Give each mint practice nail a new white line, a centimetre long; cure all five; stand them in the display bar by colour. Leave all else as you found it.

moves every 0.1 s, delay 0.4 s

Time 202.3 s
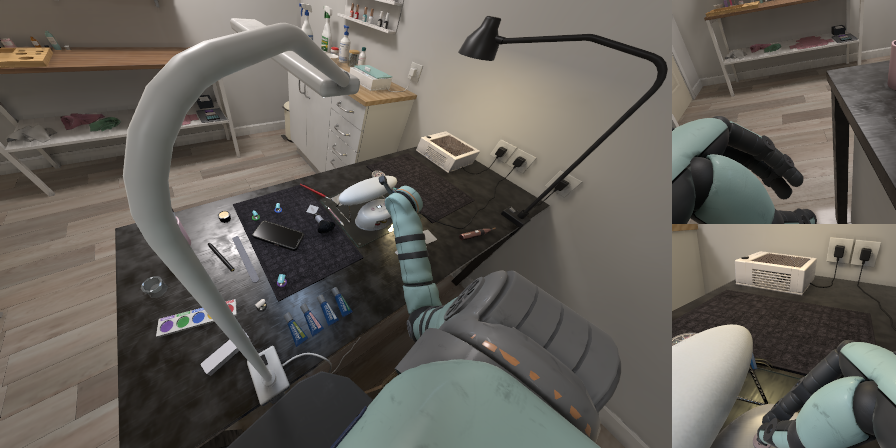C548 R559623393469577556587499549000t512533605i514541605m505537559e565621290 L386614244537582544576500436017t513476604i520446605m506446606e432620167 E460541

R500503500t500503499i499500500
hold
Rt499505499i500498499
R501501501i501497499m500500499
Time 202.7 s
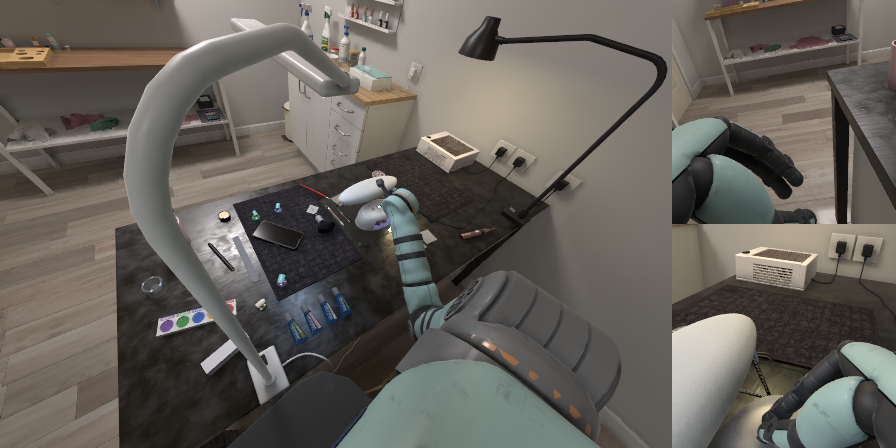C548 R559626394469577556587499549000t513534605i515542605m505537560e566621290 L386614244537582544576500436017t513476604i520446605m506446606e432620167 E460541

R501499501
R500495501t499503498i501499499m500500499
R501490499
R504486493
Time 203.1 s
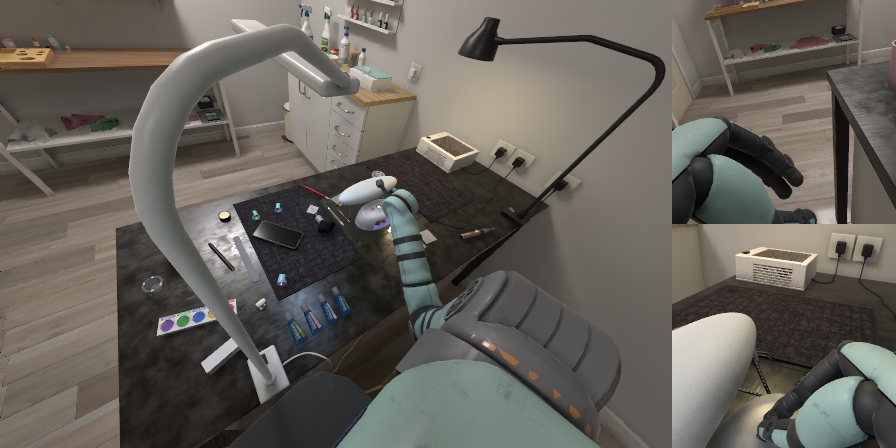C547 R559626394469577556587499549000t514534604i514543606m505537560e566621290 L386615244537582544577500436017t513476604i520446605m506446606e432620168 E460541

R507485487
R510487482
R511491481e508502487
R507495487
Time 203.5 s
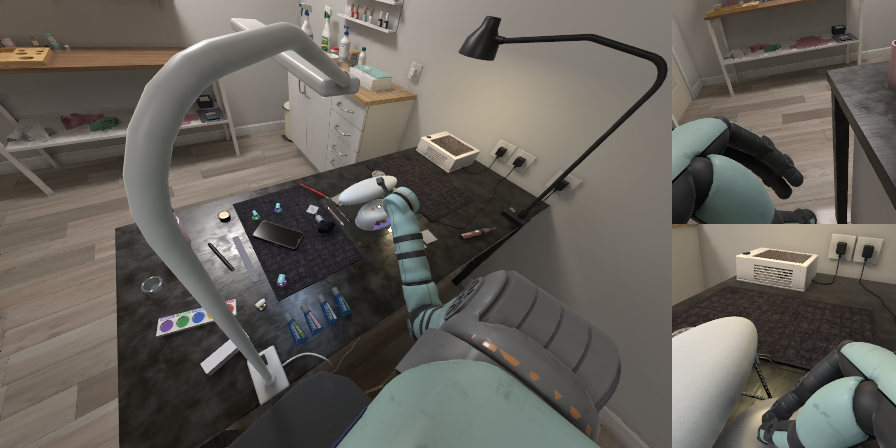C548 R559624394469577556587500549000t512533604i515542605m505537559e566621290 L386614244537582544576500436017t513476604i520446605m506446606e432620167 E460541

hold
hold
hold
hold
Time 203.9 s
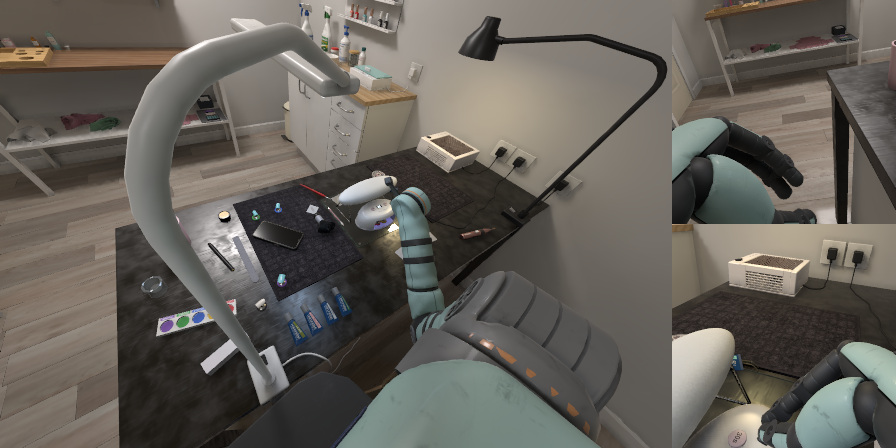C548 R563619387469577556587499549000t512533604i515542605m505537559e568622286 L386614244537582544576500436017t513476604i520446605m506446606e432620167 E460541

hold
Rt500504499
Ri500501500m500500499
hold
